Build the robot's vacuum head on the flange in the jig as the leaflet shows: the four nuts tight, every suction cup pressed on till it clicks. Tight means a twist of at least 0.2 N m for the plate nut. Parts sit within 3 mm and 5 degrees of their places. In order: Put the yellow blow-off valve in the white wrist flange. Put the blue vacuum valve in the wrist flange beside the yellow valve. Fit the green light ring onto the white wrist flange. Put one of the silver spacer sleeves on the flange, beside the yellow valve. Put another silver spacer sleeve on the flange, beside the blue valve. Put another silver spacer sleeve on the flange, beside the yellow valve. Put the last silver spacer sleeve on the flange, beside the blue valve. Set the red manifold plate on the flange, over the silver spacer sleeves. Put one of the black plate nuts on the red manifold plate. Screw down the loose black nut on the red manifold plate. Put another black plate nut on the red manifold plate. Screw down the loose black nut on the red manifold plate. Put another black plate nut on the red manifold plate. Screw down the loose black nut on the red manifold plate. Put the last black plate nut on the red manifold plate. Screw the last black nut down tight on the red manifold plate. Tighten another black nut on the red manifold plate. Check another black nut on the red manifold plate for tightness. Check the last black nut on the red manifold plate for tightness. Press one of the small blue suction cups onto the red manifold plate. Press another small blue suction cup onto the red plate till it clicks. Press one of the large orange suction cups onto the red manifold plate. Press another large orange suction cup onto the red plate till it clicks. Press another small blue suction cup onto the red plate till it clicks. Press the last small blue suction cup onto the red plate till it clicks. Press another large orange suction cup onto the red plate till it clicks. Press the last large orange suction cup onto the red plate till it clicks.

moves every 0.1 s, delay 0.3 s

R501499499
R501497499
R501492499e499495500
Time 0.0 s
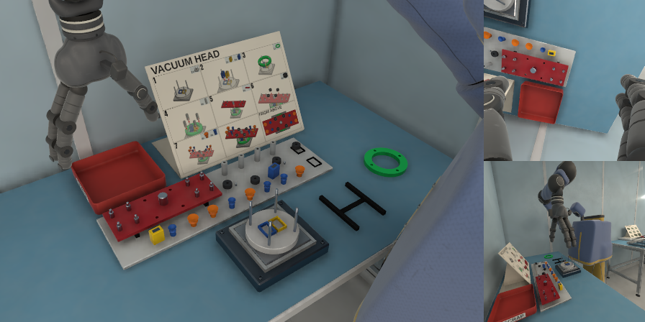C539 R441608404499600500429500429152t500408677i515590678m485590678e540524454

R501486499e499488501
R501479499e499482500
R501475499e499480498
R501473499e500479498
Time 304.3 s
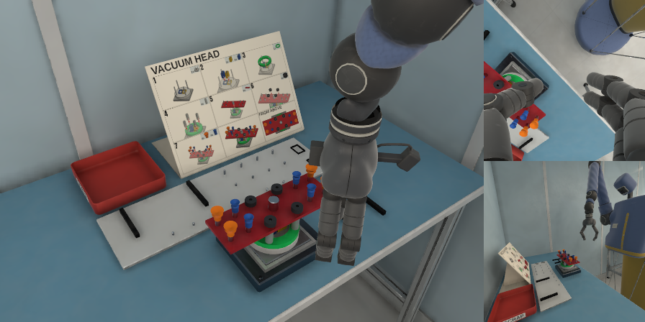C539 R534622359500600499480499402060t500458676i515541678m485541678e597444339

hold
hold
hold
hold
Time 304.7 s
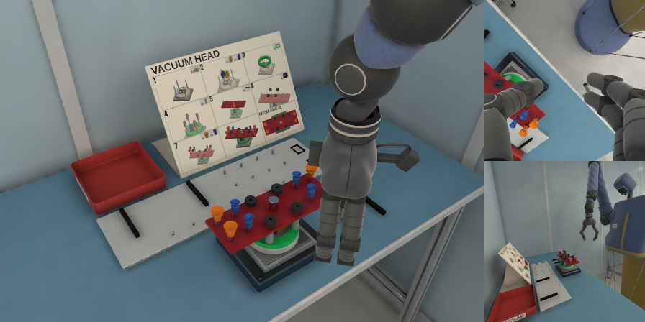C539 R534621358500600500480500402060t500458676i515541678m485541678e597444338

hold
hold
hold
hold
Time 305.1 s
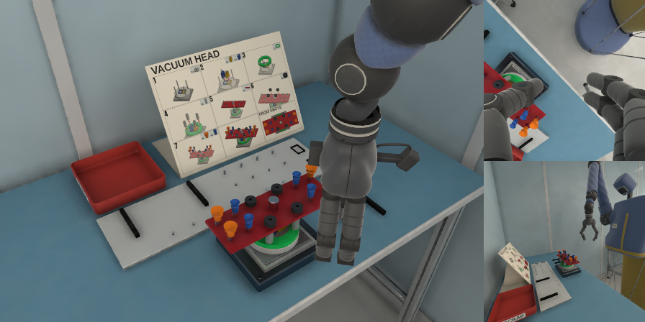C539 R534622359500600499480500402060t500458676i515541678m485541678e597444338

hold
hold
hold
hold
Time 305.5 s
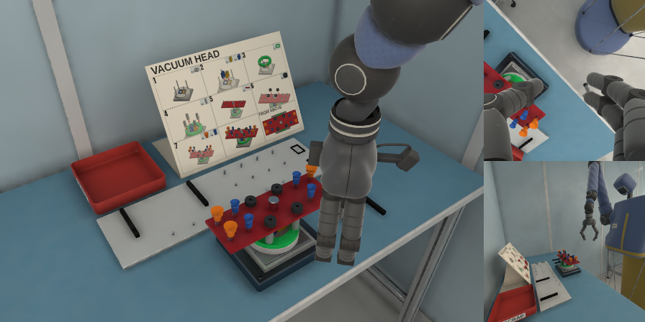C539 R534621359500600500480500402060t500458676i515541678m485541678e597444338

hold
hold
hold
hold
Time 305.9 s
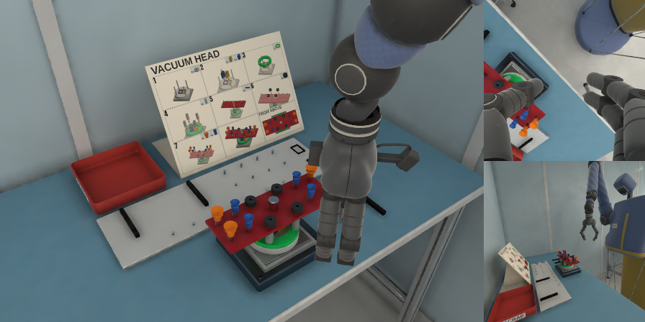C539 R534621359500600500480500402060t500458676i515541678m485541678e597444338

done
